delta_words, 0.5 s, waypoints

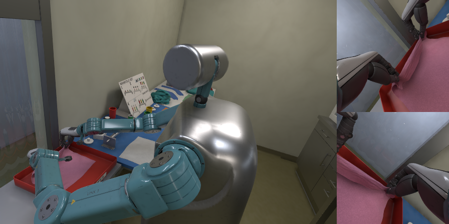R -425 662 841, -29 95 8, -92 -30 25, 0, tips 14 39 125, 22 50 125, 4 49 127. L -460 666 669, -22 96 19, 73 29 -62, 0, tips 14 -39 125, 21 -48 125, 4 -48 125. Base. Camera 724, 7 41 91, 98 -17 0

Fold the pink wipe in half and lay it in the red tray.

R right 12 near 4 tipaway 0t506536482i497479489m500487492 L right 12 near 4t505465482i497522489m501511494 B512500500
